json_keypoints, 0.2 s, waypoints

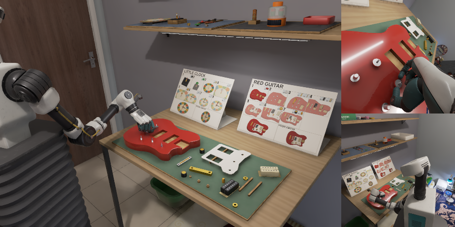R 495 -314 834, 0 -1 -100, -11 -99 1, 13, tips 17 27 107, 17 65 108, 7 44 65, -10 41 57, -22 41 52. Base. Camera -558 -1007 1504, 81 42 -41, 42 -90 -8
{"arm": {"points": [495.2, -313.5, 954.0, 496.7, -297.9, 833.9, 493.2, -330.4, 834.1], "thumb": [16.8, 27.1, 107.0], "index": [17.4, 65.5, 108.1], "middle": [6.7, 44.3, 64.6], "ring": [-9.9, 41.1, 57.1], "little": [-22.0, 40.8, 51.6]}, "base": [0.0, 0.0, 0.000]}

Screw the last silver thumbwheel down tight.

{"arm": {"points": [494.7, -313.5, 954.3, 496.2, -298.3, 834.2, 492.7, -330.1, 834.4], "thumb": [16.7, 27.3, 106.8], "index": [16.7, 65.9, 107.6], "middle": [6.7, 43.9, 70.5], "ring": [-10.0, 40.7, 62.2], "little": [-20.9, 39.2, 56.2]}, "base": [-0.3, 0.1, 0.000]}
